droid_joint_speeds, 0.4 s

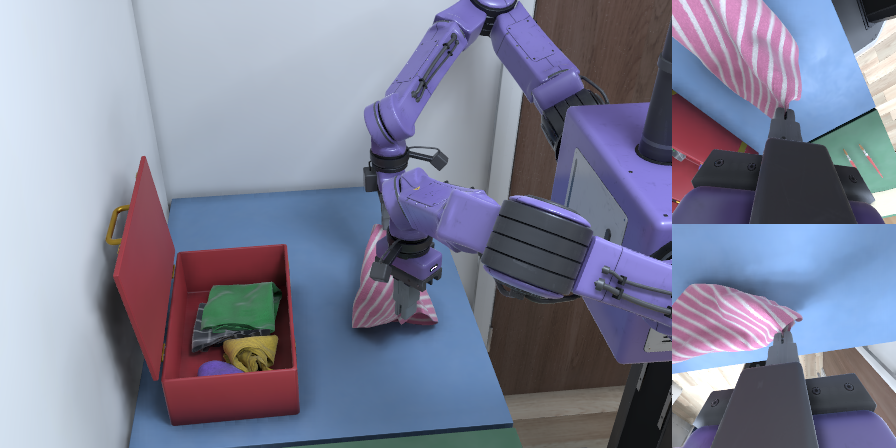R joints 149 55 30 128 -45 -82 74, 392 -247 122, -3 -1 -100, 3 -100 1, 2. L joints 122 12 63 107 -42 -76 -35, 396 -21 109, 0 0 -100, -67 74 0, 2. Torso joints 671. Base. Camera 560 856 890, -5 -82 -57, -100 7 -2

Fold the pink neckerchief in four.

[0.22, -0.10, 0.10, -0.04, 0.35, -0.18, 0.02, 0.97, 0.25, 0.18, 0.11, 0.11, 0.29, -0.22, 0.02, 0.98, 0.000, 0.000, 0.000, 0.000]
